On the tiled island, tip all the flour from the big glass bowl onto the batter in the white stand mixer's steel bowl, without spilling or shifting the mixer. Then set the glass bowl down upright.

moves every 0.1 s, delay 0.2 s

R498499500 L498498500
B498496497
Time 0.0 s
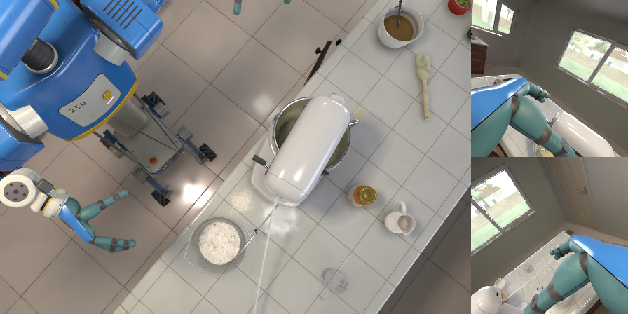C581 R436688242590540519511521403096t515488623i521606624m504606625e310651244 L514665361523543412403499474096t515512623i521394624m504394625e468715440

B493485488
B485471477
L489495496 B479459469
B476452463
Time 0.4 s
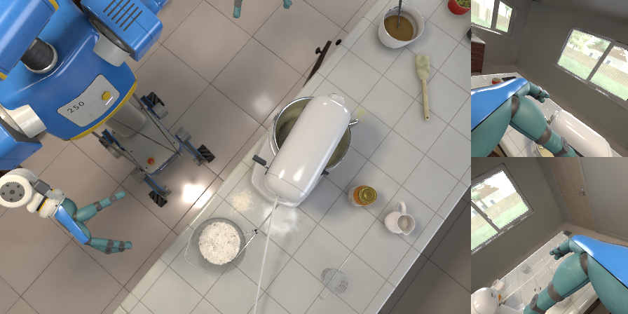C581 R432688241590541517509520402096t515488623i521606624m504606625e306651244 L513666358520542412403498477096t515512623i521394624m504394625e467715438

B475451462
B478457467
B483468474
B490482484
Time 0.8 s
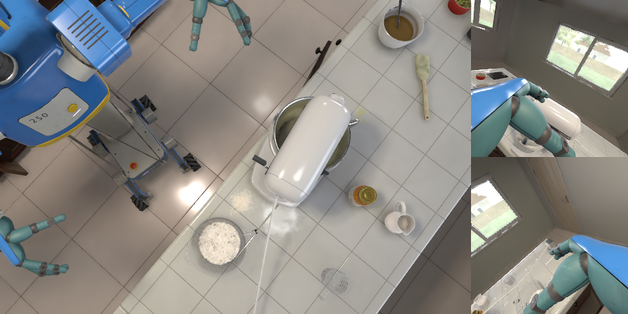C581 R394689226592539507499521402096t515488623i521606624m504606625e273653245 L486664334511543410401500487096t515512623i521394624m504394625e456714422

hold
hold
hold
hold
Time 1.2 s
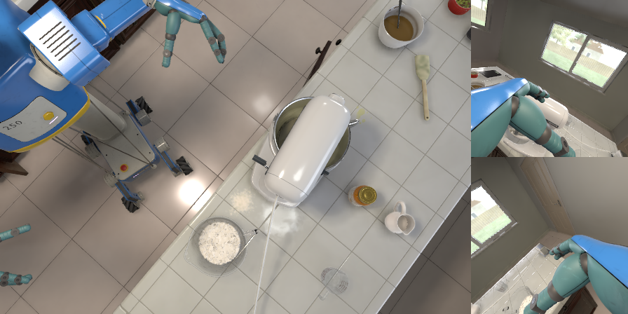C581 R381688223592539504495521402096t515488623i521606624m504606625e261650248 L477664328508543410400500491096t515512623i521394624m504394625e448716414

hold
hold
hold
hold
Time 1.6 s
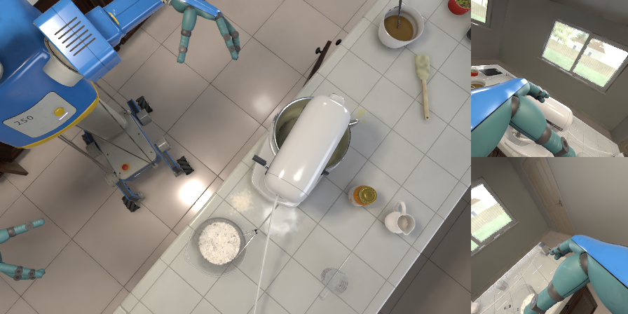C581 R386688226591540503495520402096t515488623i521606624m504606625e261651248 L483666330507542410400498491096t515512623i521394624m504394625e449715415

hold
hold
R502499503 L502500503 B500500500
R500502502e499504500 L500502502e500503500
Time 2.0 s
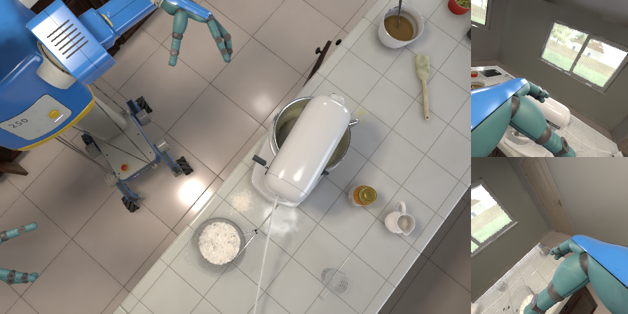C581 R383688224592540504495521402096t515488623i521606624m504606625e260651248 L480665328508543410400499491096t515512623i521394624m504394625e449715414

R498507500e500509500 L497507501e500509500
R496514499e500516500 L496514499e500516500
R497521499e500520500 L497519499e499521500
R498527500e501522499 L498525500e498526501
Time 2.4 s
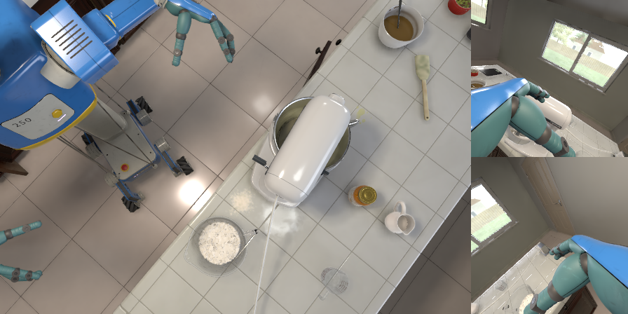C581 R384691224592540504495521402096t515488623i521606624m504606625e260653248 L481668329508543410400499491096t515512623i521394624m504394625e449717415

R499525501e501521499 L499525500e498526500
R499522501e501521499 L499522501e499523500
R499518501e500520500 L499518501e501519500
R498517501e500520501 L498517501e501519500
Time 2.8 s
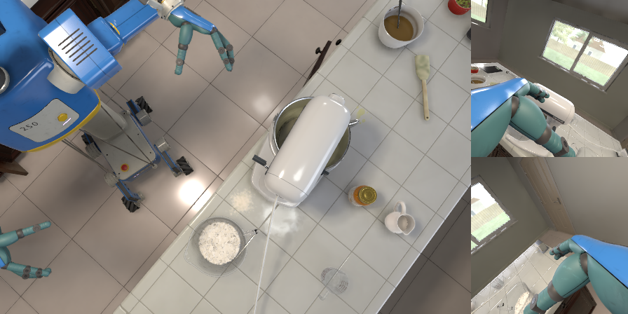C581 R384702224592540504495521402096t515488623i521606624m504606625e260661247 L480678329508543410400499491096t515512623i521394624m504394625e448727415

R498518501e500520501 L498518500e501520500
R499519500e500521500 L498518500e500520500
R499520500e500522500 L498519500e500521500
R499521500e500522500 L498521501e500522500
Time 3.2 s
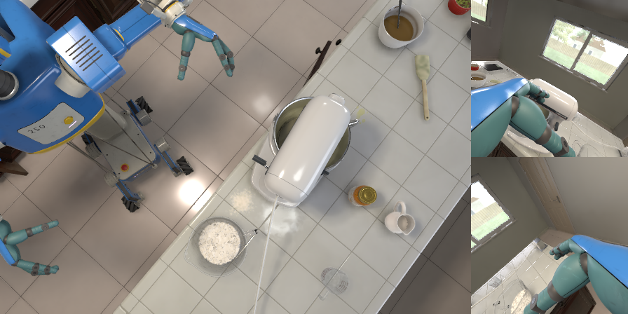C581 R384710224592540504495521402096t515488623i521606624m504606625e260670247 L480687329508543410400499491096t515512623i521394624m504394625e448736415

R498521501e500522500 L499521501e500523500
R498520501e500522500 L499520501e500521500
R498515500e499521501 L498515500e502517499
R499509500e499517501 L498509500e503511499
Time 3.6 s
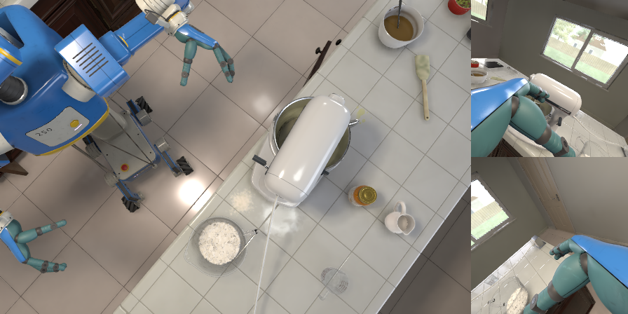C581 R384720224592540504495521402096t515488623i521606624m504606625e260679247 L480696329508543410400499491096t515512623i521394624m504394625e448745415

hold
hold
hold
hold
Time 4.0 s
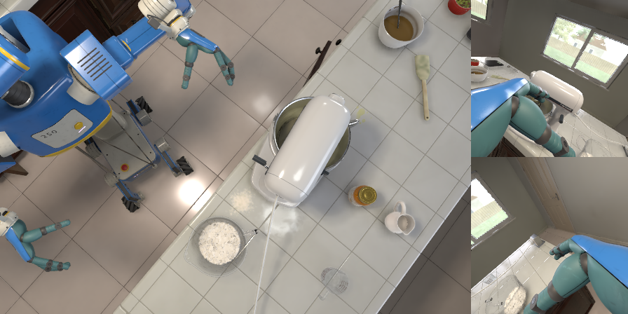C581 R384723224592540504495521402096t515488623i521606624m504606625e260686248 L480700329507543410400499491096t515512623i521394624m504394625e449750414

hold
Lt501500500i500499500
Lt524485503i501491496m500495499
Lt552455494i502480490m500483497
Lt559426475i505465475m500470490
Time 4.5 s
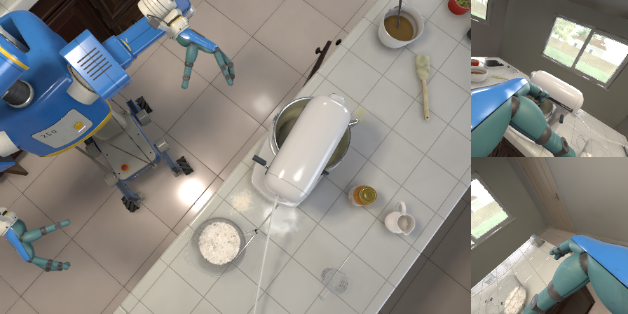C581 R384723224592540504495521402096t515488623i521606624m504606625e260686248 L480700329508543410400499491096t516512623i521394624m504394625e449750414

Lt532410456i505468474m500462481
Lt496423456i504480482m500470481
Lm500485488
Lt486480487i500499498
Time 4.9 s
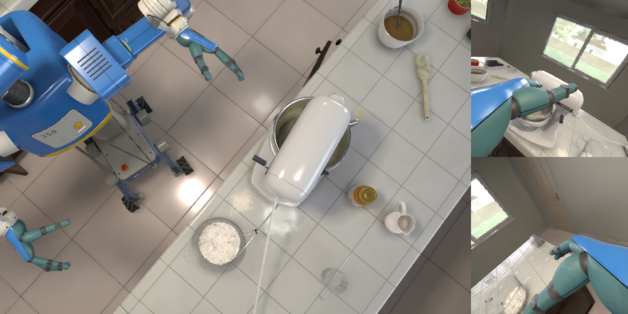C581 R384723224592540504495521402096t515488623i521606624m504606625e260686248 L480700329508543410400499491056t580431595i526362604m504358612e449750414

Lt491493496i499510507m501504503
Lt498500502i498533513m501526514
Lt501503504i497551506m501549513
Lt502504504i498547496m500555503
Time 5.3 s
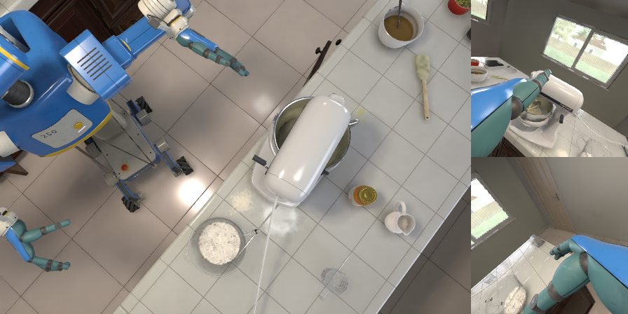C581 R384723224592540504495521402096t515488623i521606624m504606625e260686248 L480700329508543410400499491025t561399575i526365606m504352607e449750414

Lm500541493
Lt501502501
Lt503502500i500503498
hold
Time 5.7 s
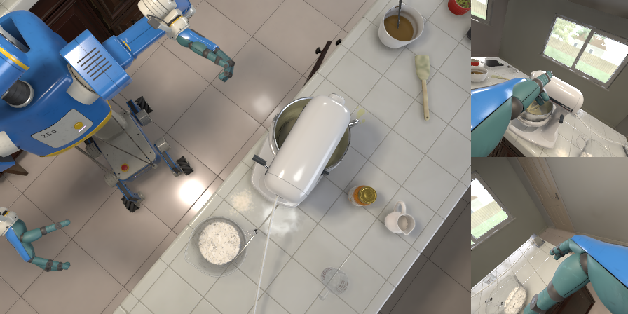C581 R384723224592540504495521402096t515488623i521606624m504606625e260686248 L480700329508543410400499491000t562402579i523418606m505412613e449750414

L499501499499501500500t502501500m500501500
L502507493498504501500
L506515485495508503500
L509523476493512505500
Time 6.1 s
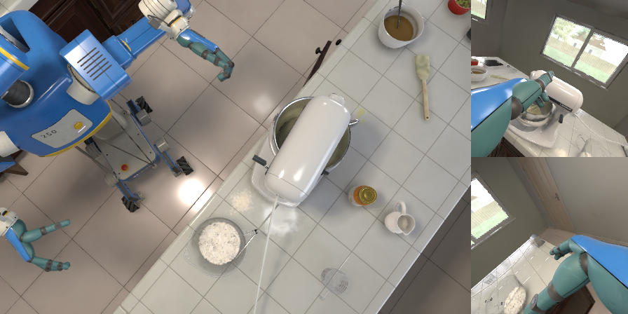C581 R384723224592540504495521402096t515488623i521606624m504606625e260686248 L480701328506542409400498492000t564404579i523419605m505415611e449751414

L510529468491514505500
L508532461490514505500
L505533457489514505500
L501532455490513505500
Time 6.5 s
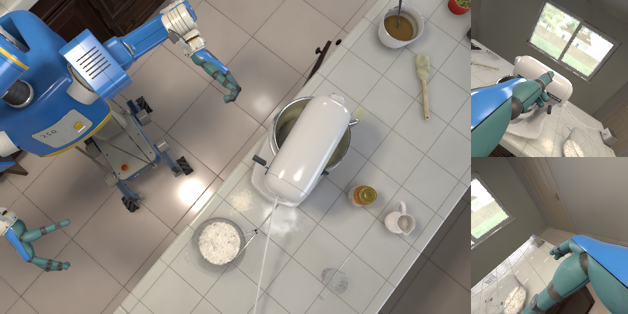C581 R384723224592540504495521402096t515488623i521606624m504606625e260686248 L484711317487532406401492510000t565404580i523419605m505416611e448759413

L498531454492511504500
L494531454493509503500
L491531454494508503500
L489531454494508503500
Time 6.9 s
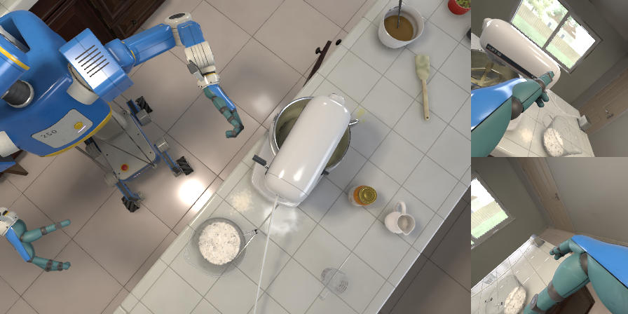C581 R384723224592540504495521402096t515488623i521606624m504606625e260686248 L484725297469518407405488530000t565404580i523419605m505416611e449769407

L492530454495506503500
L496531454495504503500
L502530454496503503500
L511529456497500504500
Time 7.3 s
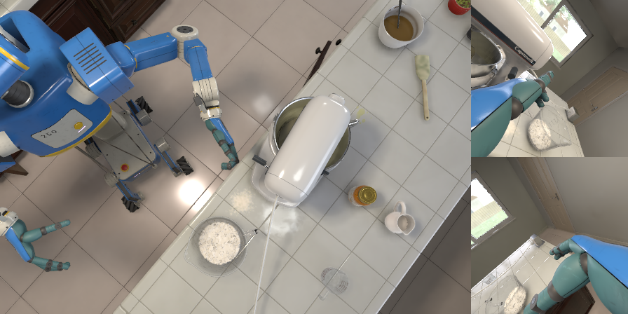C581 R384723224592540504495521402096t515488623i521606624m504606625e260686248 L480738277458509410410486540000t565404580i523419605m505416611e452775398

L518530457498498504500
L523530460499497504500
L526529462500496505500
R498499501 L530529465501494505500
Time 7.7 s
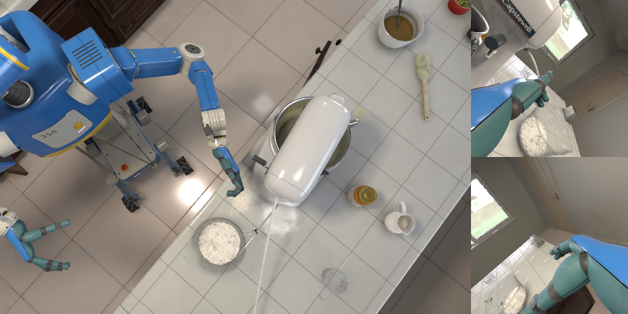C581 R384723224592540504495521402096t515488623i521606624m504606625e260686248 L485751259457502410411483542000t565404580i523419605m505416611e456782384

L530529470502494505500
L526525478502494504500
L519517486501495503500
L510508494
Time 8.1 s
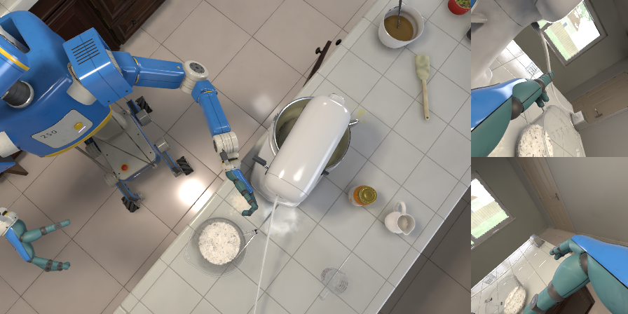C581 R384723224592540504495521402096t515488623i521606624m504606625e260686248 L498764244463500407410476536000t565404580i523419605m505416611e458787369

hold
hold
hold
hold
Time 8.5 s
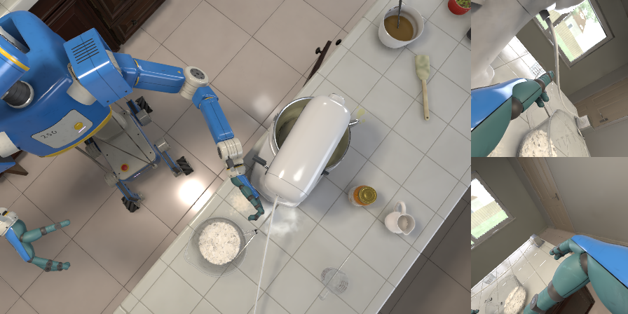C581 R384723224592540504495521402096t515488623i521606624m504606625e260686248 L502767241466500406409474532000t565404580i523419605m505416611e458788364

hold
L499498501
L498497502
hold
L499498501
hold
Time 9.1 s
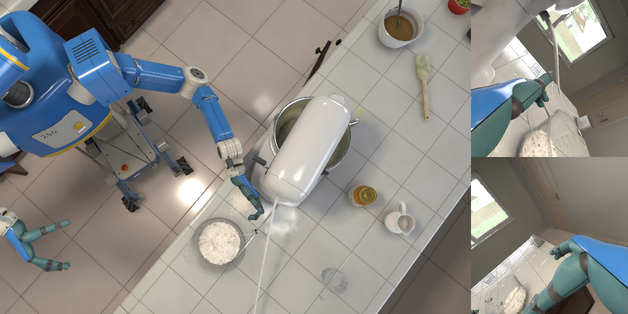C581 R384723224592540504495521402096t515488623i521606624m504606625e260686248 L501767242467500406409474532000t565404580i523419605m505416611e458788364

hold
L502498497
L507498491500499500500
L513501482e507494481
L518505474500499500500e509492473
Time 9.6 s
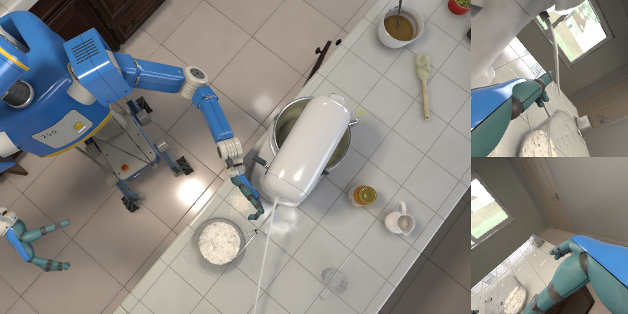C581 R384723224592540504495521402096t515488623i521606624m504606625e260686248 L502767241467500406409474532000t565404580i523419605m505416611e458788364

L518509472e507493470
L514512472e504495471
L509514476
L505515480
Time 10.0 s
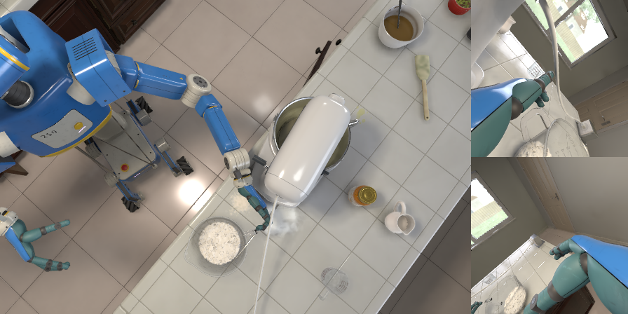C581 R384723224592540504495521402096t515488623i521606624m504606625e260686248 L509769231467500405409474531000t565404580i523419605m505416611e461785354

L501517484
L498517488
L494517492
L492516495
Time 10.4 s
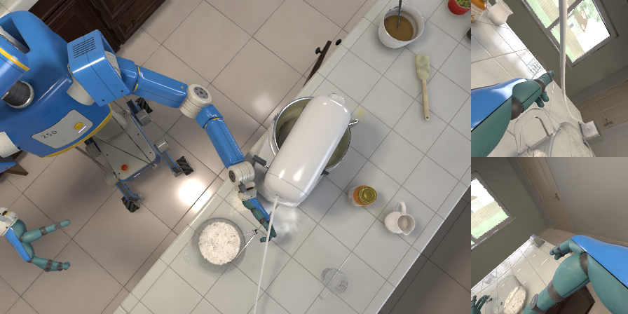C581 R384723224592540504495521402096t515488623i521606624m504606625e260686248 L512776222468500405409474531000t565404580i523419605m505416611e461785344

L492514498
L494509500
L496504500
L497500500
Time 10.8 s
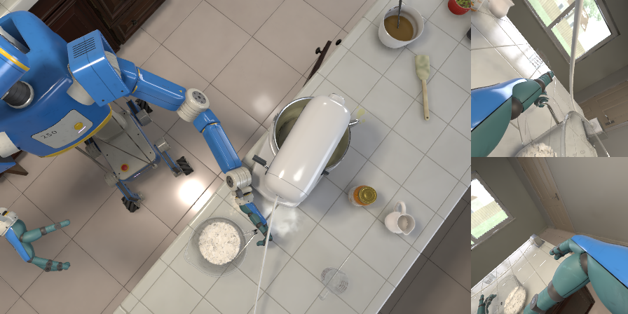C581 R384723224592540504495521402096t515488623i521606624m504606625e260686248 L509784219468500405409474531000t565404580i523419605m505416611e458788342

hold
hold
Lt502503501i499504502m500504502
Lt504508503i500507504m499508504
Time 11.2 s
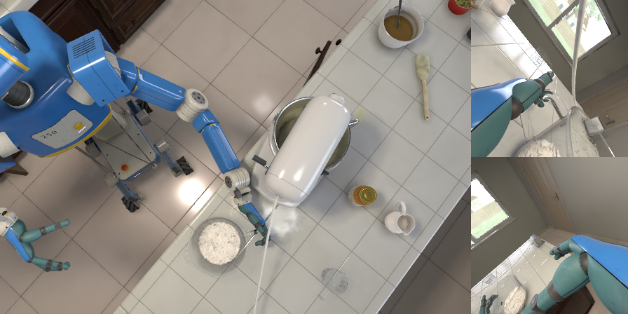C581 R384723224592540504495521402096t515488623i521606624m504606625e260686248 L508785219468500405409474531000t565404580i523419605m505416611e457788342

Lt503507502i501507504m499508504
Lt519518504i501513495m500514494
Lt528528502i500513494m501515494
Lt527529501i499513494m501514493
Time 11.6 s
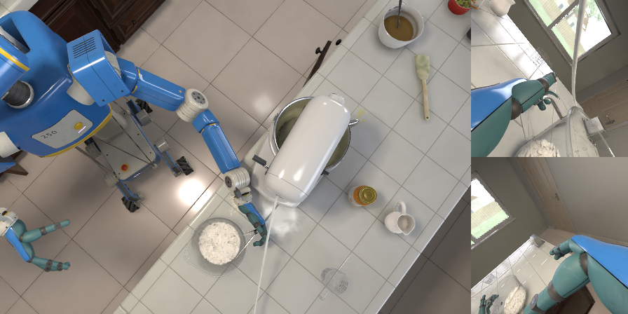C581 R384723224592540504495521402096t515488623i521606624m504606625e260686248 L508785219468500405409474531000t568411582i524426609m504423615e457788342

Lt520526499i499511493m500512492
Lt515524497i499511492m500512491
Lt512524495i498510491m500511491
Lt510523494i498509491m500510490
